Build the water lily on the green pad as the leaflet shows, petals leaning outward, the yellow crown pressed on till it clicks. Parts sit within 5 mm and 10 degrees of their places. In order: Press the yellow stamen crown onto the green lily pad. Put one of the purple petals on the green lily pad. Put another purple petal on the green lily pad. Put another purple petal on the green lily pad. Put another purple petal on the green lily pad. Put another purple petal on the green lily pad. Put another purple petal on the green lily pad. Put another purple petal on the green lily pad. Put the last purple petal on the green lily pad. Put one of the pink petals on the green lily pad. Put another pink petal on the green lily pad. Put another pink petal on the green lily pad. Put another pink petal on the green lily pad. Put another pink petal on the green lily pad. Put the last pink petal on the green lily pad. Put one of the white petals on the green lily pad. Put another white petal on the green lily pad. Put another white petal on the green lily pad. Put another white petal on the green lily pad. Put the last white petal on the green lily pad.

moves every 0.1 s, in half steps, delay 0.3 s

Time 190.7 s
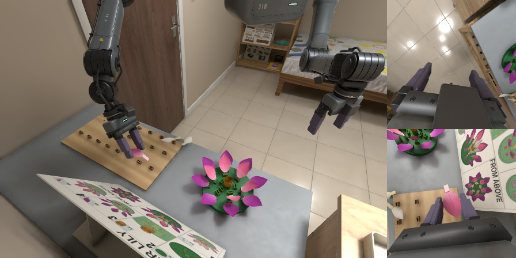C542 R455618354531587462458477412042e440514443 L611607371500600500404500474094e630583454

R608500460500466545500e544514404
R608502460504466544500e563510388
R605498458504466544500
R602506463508468543500
R602510463511470541500
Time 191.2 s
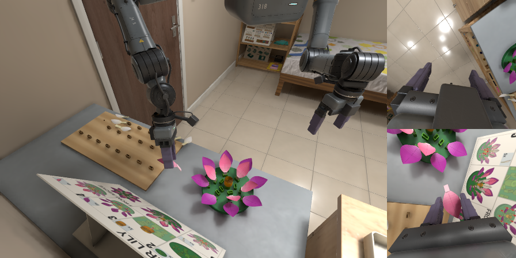C542 R485619344504593463500463407042e447518425 L611607371500600500404500474094e630583454

R587524468510474535500
R565540477508480527500
R537548490506488517500
R516542497
R504530499
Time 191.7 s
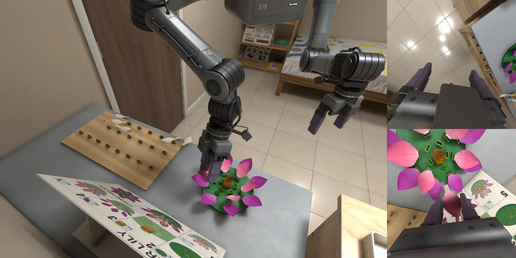C542 R512621333479592466540477411042e475521396 L611607371500600500404500474094e630583454

R500516500500500500500
R500508500
R500504498
R500502500
hold
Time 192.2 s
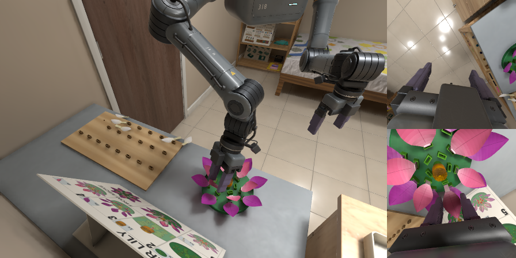C542 R517630332473591468547483413042e485527391 L611607371500600500404500474094e630583454

hold
hold
R500506500
R500512500502500500500
R500516500
R502518500
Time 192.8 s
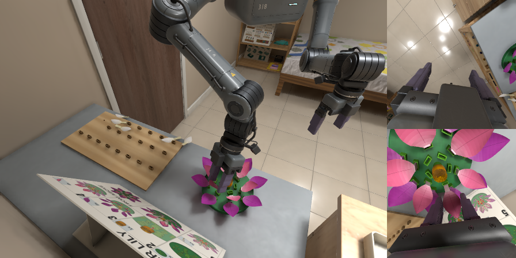C542 R518631332474591468547483413042e485527391 L611607371500600500404500474094e630583454

R500518500
R500516500
hold
R500502500
hold
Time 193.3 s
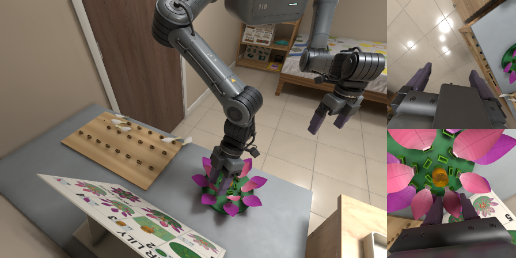C542 R518635332474591468547483413042e487529390 L611607371500600500404500474094e630583454

hold
R500500500500500500509
hold
hold
hold
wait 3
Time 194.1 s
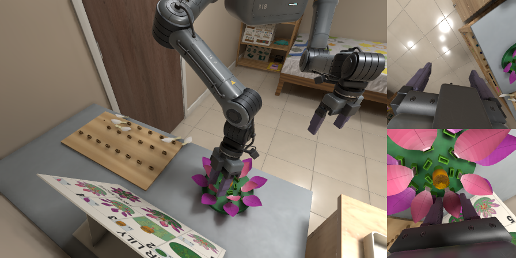C542 R518636332474591468547483413045e487530390 L611607371500600500404500474094e630583454

hold
R504478509500504500500
R509456523499510496497
R501446543497528488500
R489450562495550479500
R475468571492568473500e440484534
R465488571492580471497
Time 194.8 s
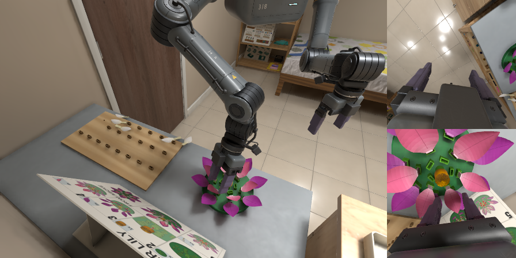C542 R519631334474591469543482412051e485528391 L611607371500600500404500474094e630583454

R463498572493584471500
R460502570495584470497
R460502570496584474500
R460502570499586476497
R460502568499588478500
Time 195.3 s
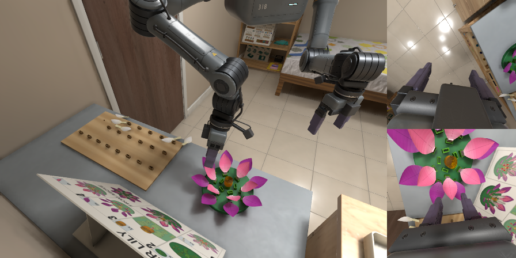C542 R512624353480595477477473407045e469525401 L611607371500600500404500474094e630583454

R460502568500588480497
R460500570502586481500
R460502570504586483497
R462508568505586487500
R463520566508584490497
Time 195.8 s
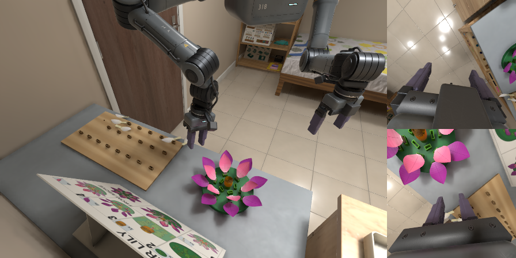C542 R501624372488599489411484456036e454523416 L611607371500600500404500474094e630583454

R469542554507566492500
R478558538503546495497
R488556521502526498500
R495542507502510498497
R498526500
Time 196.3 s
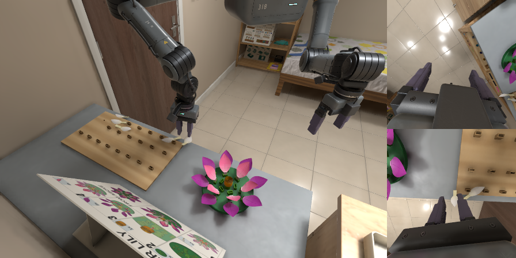C542 R490629389496600500405496530030e446520429 L611607371500600500404500474094e630583454

R500514498500498500497
R500506498
R500502500
hold
hold
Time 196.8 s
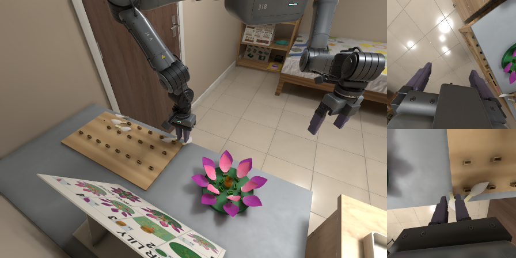C542 R488639392498600502409497541021e446523428 L611607371500600500404500474094e630583454

R500514498498500500500
R499528496e507504486
R502530498498500498500
R502522498
R498522502
R498520500
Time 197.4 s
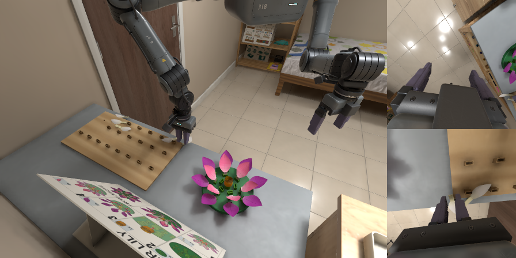C542 R488643392497600501409497541021e447524427 L611607371500600500404500474094e630583454

R500512500
hold
hold
R500500500500500500497
R500500500500500500496
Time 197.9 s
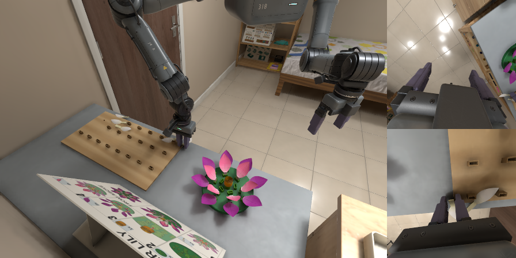C542 R488648392498600500409498541021e449526425 L611607371500600500404500474094e630583454

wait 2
R500500500500500500497
hold
R500500500500500500497
hold
R500500500500500500497
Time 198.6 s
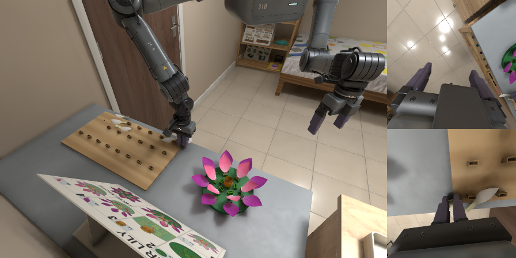C542 R488648392498600500409498541014e449526425 L611607371500600500404500474094e630583454

hold
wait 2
R496478499500496500500
R485458499500488500500
R459458501502470502500
R431470503505450503500
